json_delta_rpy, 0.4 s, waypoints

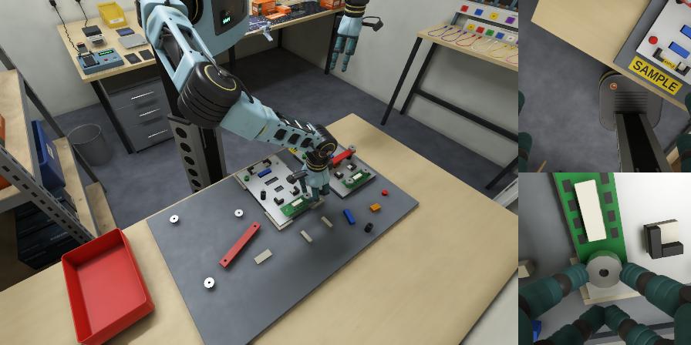R 490 -214 63, 5 6 -100, -75 66 0, 19, tips 18 -18 130, 19 17 131, -19 5 130, -19 -5 130. L 437 183 315, 0 0 -100, 0 -100 0, 112, tips 19 66 131, 19 -66 131, -19 -66 131, -19 66 131. Base. Camera 550 -733 716, -29 60 -75, 91 42 -1

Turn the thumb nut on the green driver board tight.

{"right": {"position": {"x": -2.1, "y": -1.0, "z": 1.6}, "rotation": {"roll": -0.1, "pitch": 0.1, "yaw": 0.0}, "grip": 0.34, "thumb": {"thumb_x": 0.0, "thumb_y": -11.0, "thumb_z": 0.3}, "index": {"index_x": 0.0, "index_y": 9.7, "index_z": 0.3}, "middle": {"middle_x": 0.0, "middle_y": 17.2, "middle_z": 0.3}, "ring": {"ring_x": 0.0, "ring_y": -17.0, "ring_z": 0.3}}, "left": {"position": {"x": -0.7, "y": -0.3, "z": 0.3}}, "base": {"forward": -0.1, "left": 0.0, "turn_left": 0.0}}
